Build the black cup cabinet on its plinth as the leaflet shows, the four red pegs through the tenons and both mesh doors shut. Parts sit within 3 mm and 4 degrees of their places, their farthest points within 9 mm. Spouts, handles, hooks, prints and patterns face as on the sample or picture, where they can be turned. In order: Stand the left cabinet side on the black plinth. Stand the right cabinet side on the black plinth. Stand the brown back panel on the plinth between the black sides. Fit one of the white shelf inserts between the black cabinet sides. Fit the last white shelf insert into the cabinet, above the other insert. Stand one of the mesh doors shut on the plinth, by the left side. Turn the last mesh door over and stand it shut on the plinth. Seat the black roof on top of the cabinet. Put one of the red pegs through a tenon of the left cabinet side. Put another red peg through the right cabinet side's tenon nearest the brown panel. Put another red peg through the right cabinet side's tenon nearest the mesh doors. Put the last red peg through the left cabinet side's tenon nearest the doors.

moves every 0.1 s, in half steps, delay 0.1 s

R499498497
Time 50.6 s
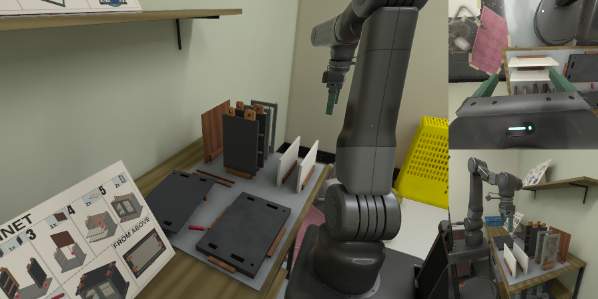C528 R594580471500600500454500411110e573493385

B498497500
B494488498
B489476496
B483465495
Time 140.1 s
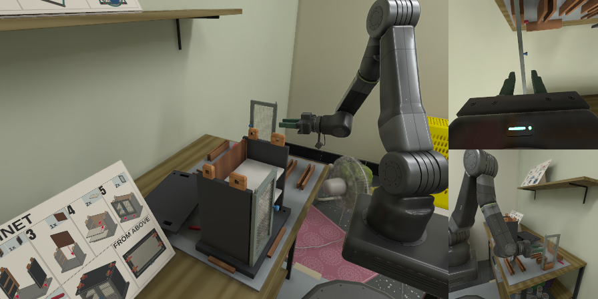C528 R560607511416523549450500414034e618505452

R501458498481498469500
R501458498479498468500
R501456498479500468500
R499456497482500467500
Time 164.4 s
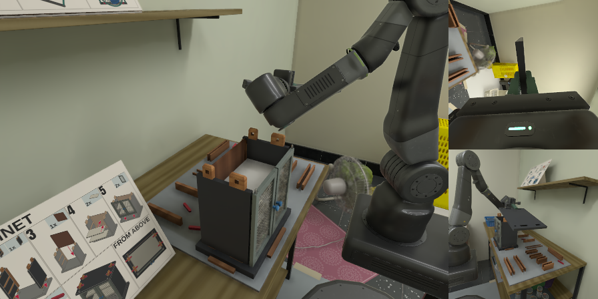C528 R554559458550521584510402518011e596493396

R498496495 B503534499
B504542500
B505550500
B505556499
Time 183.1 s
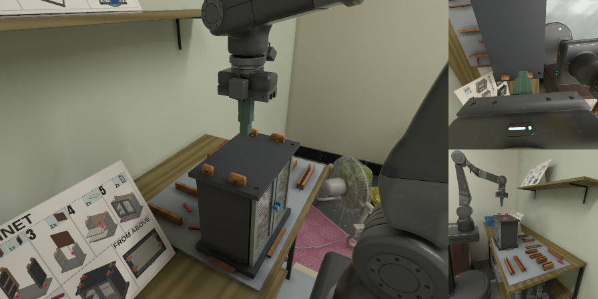C528 R512560383500600499585500448000e567467317

hold
R500498500
hold
hold
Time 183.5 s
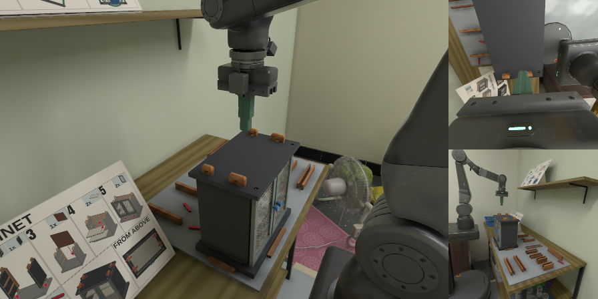C528 R512559383500600499585500448000e567465317

hold
R481512509499502502522
R458526518496504505500
R437538531493506506500
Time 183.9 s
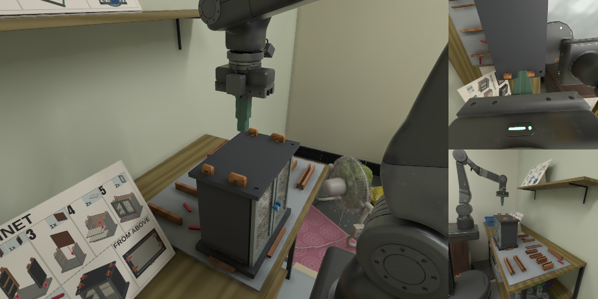C528 R508561385498600498585500447000e563465321

R426546536493508506500
R421550538493508506500
R419552537492508507500
R421554536494510508500
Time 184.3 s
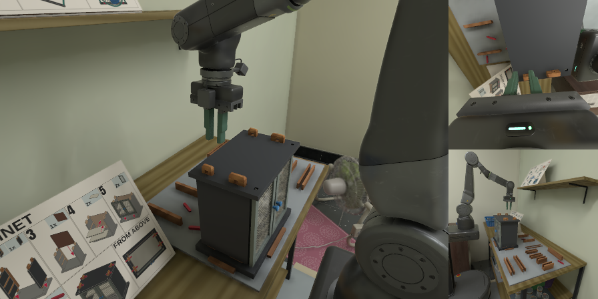C528 R491572393494599492581500442022e545468335

R424558535494510508500
R430562532494508508500
R433568531494508508500
R439574527492508507500
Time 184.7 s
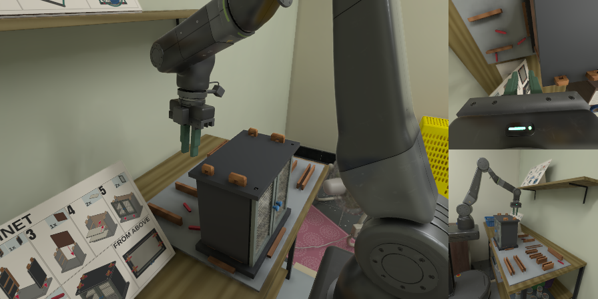C528 R476585400488599488577501437022e533474345

R443578524492508507500
R445580523494508508500
R446580521494510508500
R448580522492510507500
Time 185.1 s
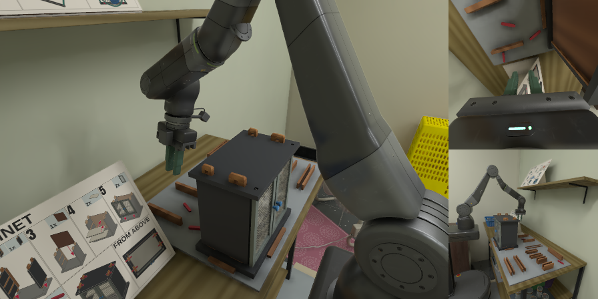C528 R461605407482597482572501431022e515488360

R447582524492508507500
R445582523494508508500
R447582519494510508500
R449582516494510508500
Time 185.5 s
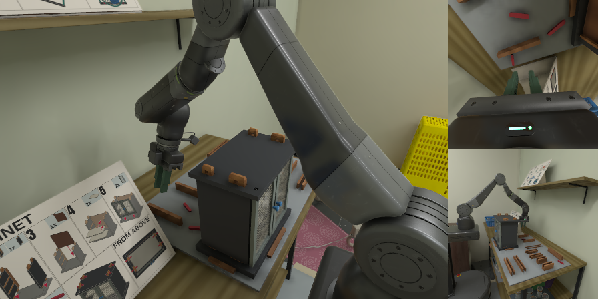C528 R449624412475594478567501426022e503503371

R452578513492508507500
R463564505495506506500
R476548500498504504500
R488524497499502502500
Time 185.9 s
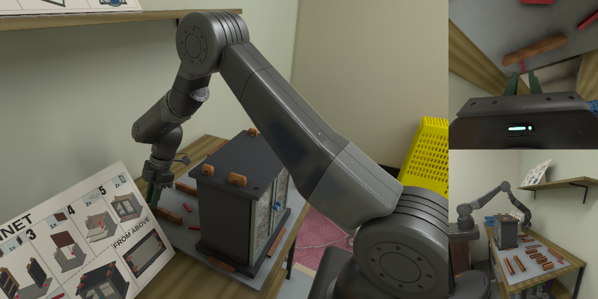C528 R440639414471592476564500423022e496516377

hold
hold
hold
R501498498
